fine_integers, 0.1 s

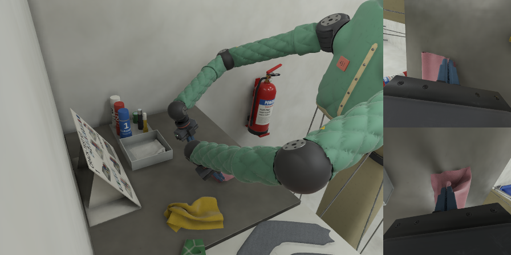R 688 -217 52, -37 1 -93, -76 -57 30, 2. L 607 3 28, -59 -7 -80, 77 23 -59, 2. Base. Camera 915 818 838, -17 -82 -55, -98 18 3
68767,-21674,5179,25905,-13612,-5065,215,60673,334,2785,-16025,-20734,6023,174,0,0,0

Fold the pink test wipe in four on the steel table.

69510,-21608,4893,26538,-12408,-5206,386,60630,447,2735,-16015,-20705,5995,0,-2,-3,-3
